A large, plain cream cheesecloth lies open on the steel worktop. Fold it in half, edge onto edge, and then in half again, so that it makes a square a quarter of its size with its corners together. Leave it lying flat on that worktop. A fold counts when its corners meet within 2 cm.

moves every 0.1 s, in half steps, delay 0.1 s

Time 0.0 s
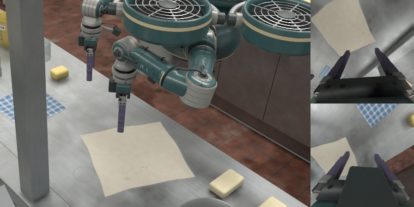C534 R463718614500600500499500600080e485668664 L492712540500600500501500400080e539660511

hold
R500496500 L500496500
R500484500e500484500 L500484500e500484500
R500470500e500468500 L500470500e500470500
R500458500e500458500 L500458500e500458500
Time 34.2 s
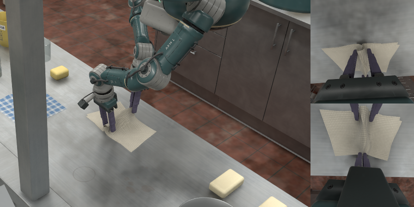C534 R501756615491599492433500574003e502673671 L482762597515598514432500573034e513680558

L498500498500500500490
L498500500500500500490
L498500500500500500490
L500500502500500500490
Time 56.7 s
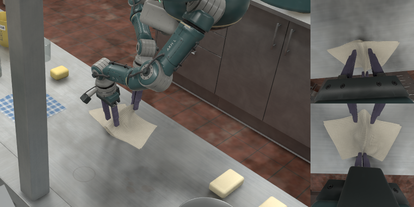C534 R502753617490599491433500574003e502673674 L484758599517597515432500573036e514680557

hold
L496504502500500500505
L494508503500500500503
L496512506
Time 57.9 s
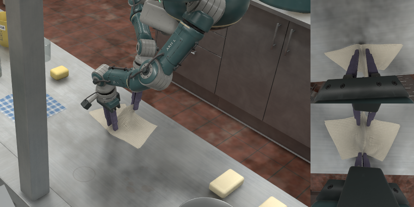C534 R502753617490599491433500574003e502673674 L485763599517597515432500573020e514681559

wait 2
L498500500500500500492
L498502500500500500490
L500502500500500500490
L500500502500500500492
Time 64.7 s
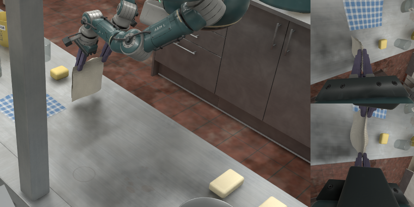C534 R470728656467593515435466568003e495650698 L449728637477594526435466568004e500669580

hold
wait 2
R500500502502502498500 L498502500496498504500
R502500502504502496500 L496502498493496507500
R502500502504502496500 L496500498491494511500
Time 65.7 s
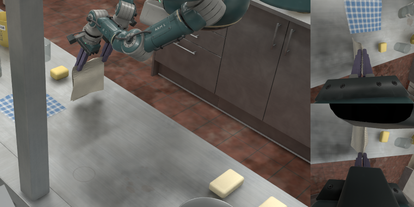C534 R470728656470594519435466568003e494650696 L449728636470593519435465568004e501670581

hold
hold
hold
hold
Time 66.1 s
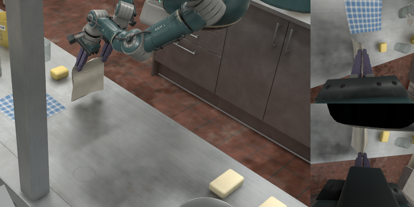C534 R470728656470594519435466568003e494650696 L449728636470594519435466568004e501670581

hold
hold
hold
hold
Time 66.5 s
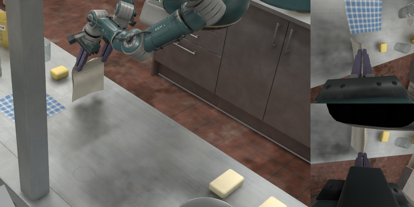C534 R470728656470594519435466568003e494650696 L449728636470594519435466568004e501670581

hold
hold
hold
hold
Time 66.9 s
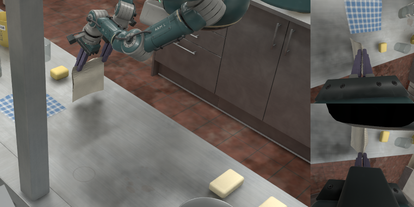C534 R470728656470594519435466568003e494650696 L449728636470594519435466568004e501670581

hold
hold
hold
R502502500 L500502498
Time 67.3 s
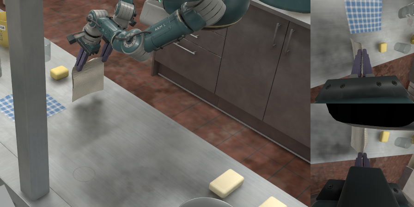C534 R470728656470594519435466568003e494650696 L449728636470594519435466568004e501670581

R511512491 L507510489
R520520482 L518520479
R531528471 L529528468
R535528465 L533530463
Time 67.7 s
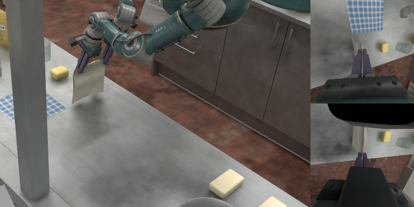C534 R472731654470594519435466568003e494654693 L452731634470594519435466568004e503673576

R542526457 L538526455
R544522456502500502500 L542522453500500502500
R546522454 L544522452
R548524452e512540449 L544524452500500502500
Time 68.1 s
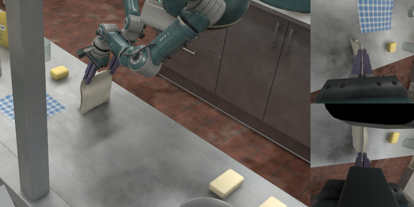C534 R481736645469593519435465567003e494660683 L460736624469593519435465568004e509678565

R544528454502500500500 L542526453502500502500
R544532456502500502500 L542532453502500502500
R542536457504500502500 L538538455502500502500
R539540461504500502500 L536540459504500504500
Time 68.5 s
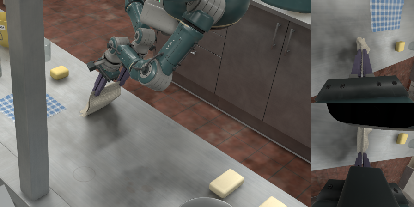C534 R490742635468593520436463567003e498668672 L469742615468593520436463567004e517681554

R537542461 L535542461
R537544463502500502500 L535542463502500504500
R537544463504500502500 L533544463
R537544463 L533544463504500502500
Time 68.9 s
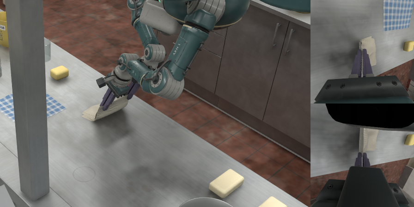C534 R498752627466591523436460566003e505674661 L477751607466592522437461567004e525682547

R533538467502500502500 L531540465504500502500
R529534470 L527534468
R524528476502500502500 L522528476502498502500
R518522481 L513520483
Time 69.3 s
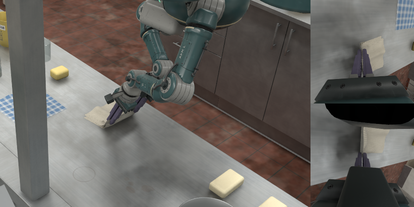C534 R504760620465590524437458565003e513678651 L483759600465591523437459566004e531682543

R511512489 L509512489500500502500
hold
hold
hold
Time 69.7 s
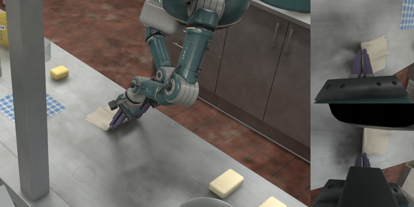C534 R506762618464590524437458565003e515678650 L485761598464590524438457565004e533681542

R502500502500500500519 L500502498500500500518
hold
hold
R500500500
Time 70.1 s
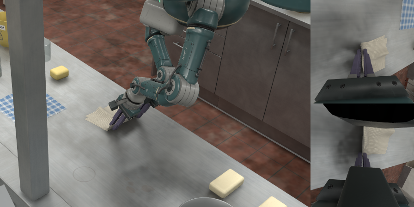C534 R506762619464590524437457565012e515679650 L485761597464590524438457565016e533681542

hold
L500500502
R500498498500500498500 L500498502498500498500
R504488496498500496500 L502488498496500496500
